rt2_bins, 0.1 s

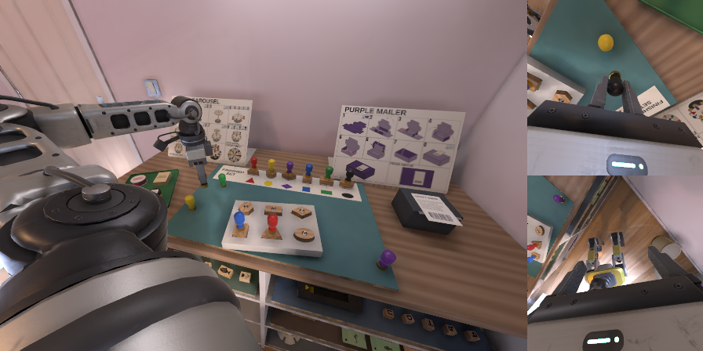R 301 -160 394, 0 0 -100, 0 -100 0, 110. L 245 549 112, 0 0 -100, 34 94 0, 25. Base. Head 50 35. Camera 97 67 441, 53 63 -57, 76 -64 0

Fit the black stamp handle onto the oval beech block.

0 128 128 128 128 128 128 0 133 113 140 128 128 157 254 128 128 128 128 128
